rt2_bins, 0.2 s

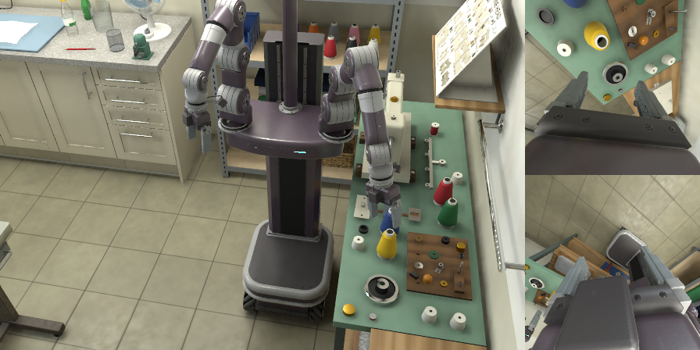R 298 -248 332, 13 -3 -99, -70 -71 -7, 94. L 430 380 212, 21 19 -96, 60 75 28, 81. Base. Camera 1591 288 1418, -72 -18 -67, -21 98 -4

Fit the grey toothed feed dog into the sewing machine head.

0 128 128 128 128 128 128 0 132 136 124 139 123 102 35 128 128 128
